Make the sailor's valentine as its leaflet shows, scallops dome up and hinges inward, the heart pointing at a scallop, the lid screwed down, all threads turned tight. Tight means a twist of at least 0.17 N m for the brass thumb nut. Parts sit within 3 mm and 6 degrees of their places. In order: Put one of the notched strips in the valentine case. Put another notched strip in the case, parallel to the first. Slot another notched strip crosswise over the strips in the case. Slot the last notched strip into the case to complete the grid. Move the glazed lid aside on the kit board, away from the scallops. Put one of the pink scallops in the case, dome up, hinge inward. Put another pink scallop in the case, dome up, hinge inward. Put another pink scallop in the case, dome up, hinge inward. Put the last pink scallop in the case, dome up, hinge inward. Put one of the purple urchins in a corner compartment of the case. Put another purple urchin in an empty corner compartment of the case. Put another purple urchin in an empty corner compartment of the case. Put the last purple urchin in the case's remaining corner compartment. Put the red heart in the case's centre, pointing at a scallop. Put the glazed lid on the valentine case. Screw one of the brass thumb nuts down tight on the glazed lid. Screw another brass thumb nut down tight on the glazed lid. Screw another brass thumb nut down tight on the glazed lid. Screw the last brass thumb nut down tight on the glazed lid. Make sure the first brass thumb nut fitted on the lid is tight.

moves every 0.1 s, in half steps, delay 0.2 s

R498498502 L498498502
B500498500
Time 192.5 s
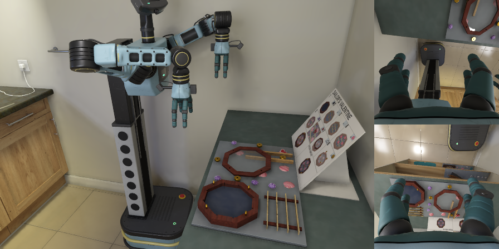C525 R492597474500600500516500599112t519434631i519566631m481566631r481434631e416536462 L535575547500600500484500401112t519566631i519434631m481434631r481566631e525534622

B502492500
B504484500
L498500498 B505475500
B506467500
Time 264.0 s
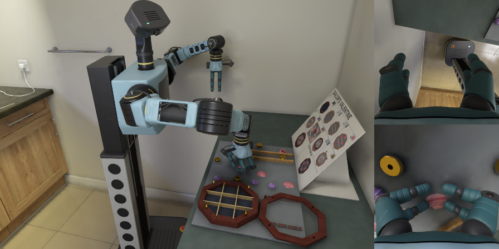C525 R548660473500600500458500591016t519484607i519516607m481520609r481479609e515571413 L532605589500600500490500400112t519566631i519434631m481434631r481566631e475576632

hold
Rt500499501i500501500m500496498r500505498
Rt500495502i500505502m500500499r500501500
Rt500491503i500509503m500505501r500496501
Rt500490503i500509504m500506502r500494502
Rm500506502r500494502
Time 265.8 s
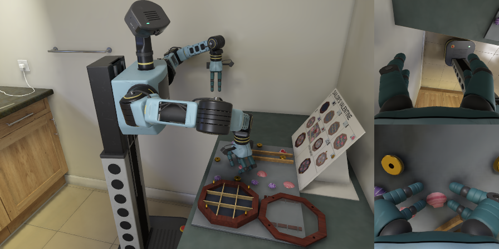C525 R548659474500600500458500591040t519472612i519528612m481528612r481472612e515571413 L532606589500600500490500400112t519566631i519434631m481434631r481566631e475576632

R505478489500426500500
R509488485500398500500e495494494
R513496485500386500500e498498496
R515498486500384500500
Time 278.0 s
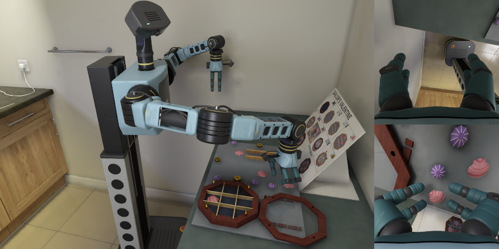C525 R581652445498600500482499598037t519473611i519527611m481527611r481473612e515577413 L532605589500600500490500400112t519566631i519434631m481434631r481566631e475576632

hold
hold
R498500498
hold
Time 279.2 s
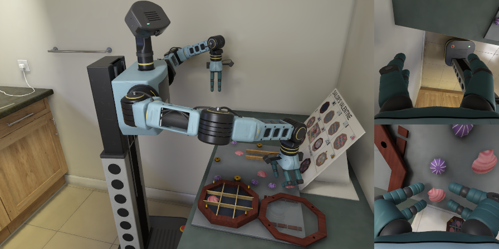C525 R583654445500600500483500598037t519473611i519527611m481527611r481473612e516578414 L532605589500600500490500400112t519566631i519434631m481434631r481566631e475576632

R500526498
R498518498
R498512498
hold
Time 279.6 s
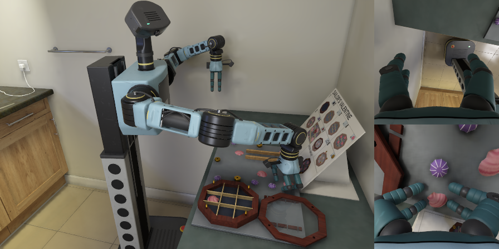C525 R584659445500600500484500599037t519473611i519527611m481527611r481473612e517581415 L532605589500600500490500400112t519566631i519434631m481434631r481566631e475576632

Rr500499500
hold
hold
Rt500510498i500490498m500490498r500509498
R496508498r500510498
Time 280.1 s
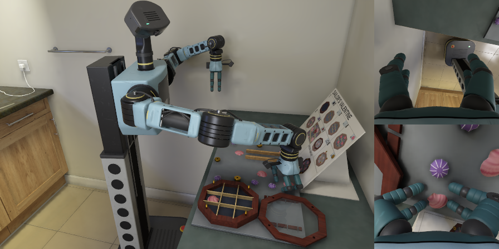C525 R584659445500600500484500599037t519473611i519527611m481527611r481474611e517581415 L532605589500600500490500400112t519566631i519434631m481434631r481566631e475576632

hold
Rt500503498i500496498m500501498r500499498
Rt500503498i500495497m500499497r500501497
hold
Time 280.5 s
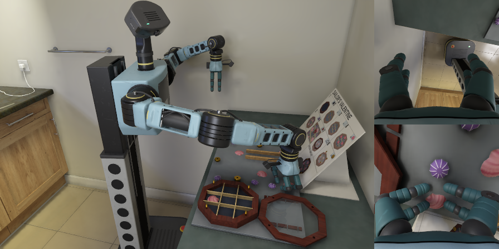C525 R584660445500600500484500599019t519483609i519518609m481521610r481479610e517581415 L532605589500600500490500400112t519566631i519434631m481434631r481566631e475576632

Rt500503500i500496499m500497499r500503499
Rt500502500
hold
R498502500
hold
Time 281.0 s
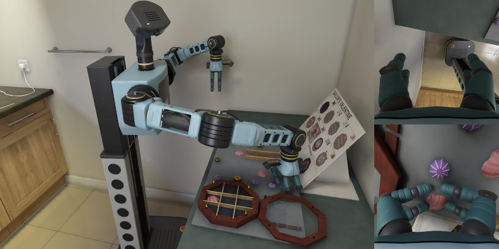C525 R583660445500600500484500599010t519486608i519513607m481521608r481479608e517581415 L532605589500600500491500400112t519566631i519434631m481434631r481566631e475576632

R498500498
R498494498
R498486498
R498478500
R496472498t500497501i500504502m500495501r500505501
R488464497500498500500m500494501r500506501
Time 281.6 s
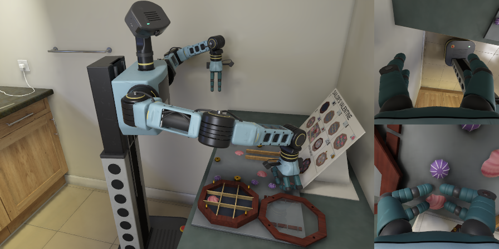C525 R584660445500600500484500599010t519486608i519512607m481521608r481479608e517581415 L532605589500600500490500400112t519566631i519434631m481434631r481566631e475576632

R473454495500496502500t500498501m500493500r500507500
R447452489499488506500m500492499r500507499
R418454482499484508500m500491497r500508497
R393464478497478512500m500491496r500509497
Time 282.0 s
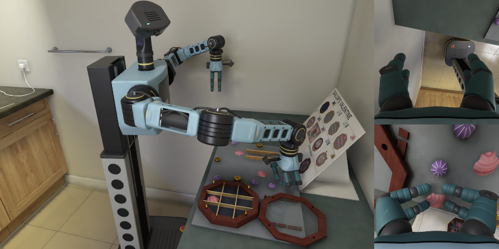C525 R582654445500600500482500598015t519484609i519516609m481520611r481480611e515578412 L532605589500600500490500400112t519566631i519434631m481434631r481566631e475576632

R381472476497476514500m500490495r500509496
R377482476498474516500m500490494r500510495e442476441
R375488474496474517500m500489493r500510494e440482446
R375496474496474517500m500489492r500511493
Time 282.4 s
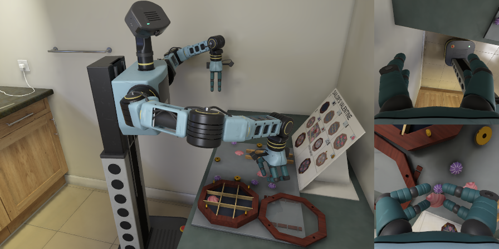C525 R566647441495600498471501596016t519484609i519516609m481520612r481480612e507573401 L532605589500600500491500400112t519566631i519434631m481434631r481566631e475576632

R375500474493474515500m500488491
R383504477495476515500r500512492
R396510480495478513500m500487491r500512491
R418516486497482510500m500487490
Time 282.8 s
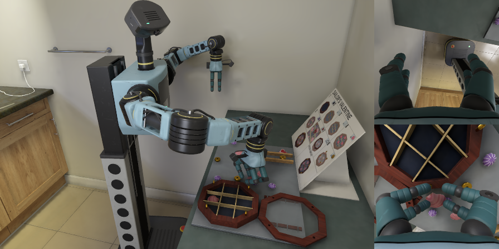C525 R545646436489599494457501590016t519484609i519516609m481520612r481481612e496571391 L532605589500600500490500400112t519566631i519434631m481434631r481566631e475576632

R441520488497486508500r500513490
R465516493m500486489
Rm500485489r500514490
Rm500484488r500514490
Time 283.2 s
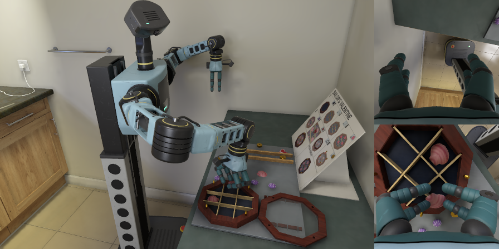C525 R530648433484598490447500585016t519484609i519516609m481520611r481481611e488572386 L532605589500600500491500400112t519566631i519434631m481434631r481566631e475576632

hold
Rm500484487r500515489
R498502500m500483487
R500510502500502500500r500516488
R502520502500504500500m500482486
